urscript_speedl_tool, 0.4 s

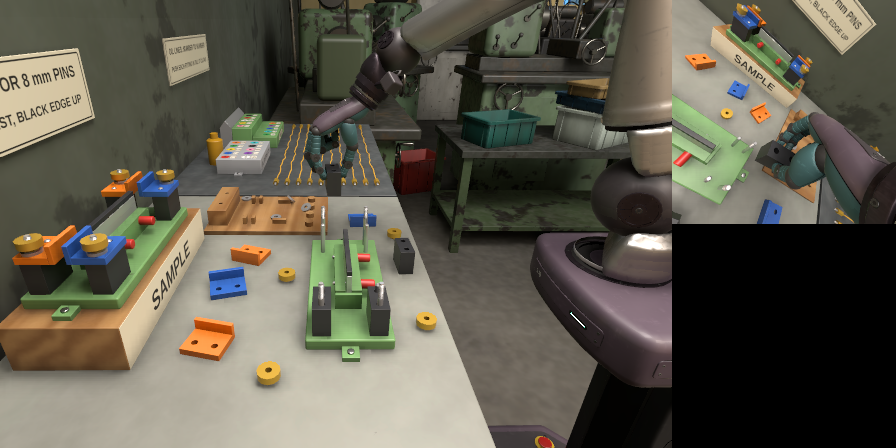R -5 254 743, 0 100 0, -100 0 -6, 21, tips 15 27 124, 24 63 126, 6 64 125, -10 41 56, -22 41 51. Base. Camera 408, 0 44 90, 100 -1 0

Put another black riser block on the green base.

speedl(in_tool([0.071, 0.026, 0.042, 0.00, 0.00, 0.05]), a=5)
rq_move(237)
set_thumb([0.000, 0.000, 0.000])
set_index([0.000, 0.000, 0.000])
set_middle([0.000, 0.000, 0.000])
set_ring([0.001, 0.004, -0.001])
set_little([0.000, 0.000, 0.000])
set_base([0.000, 0.000, 0.000])
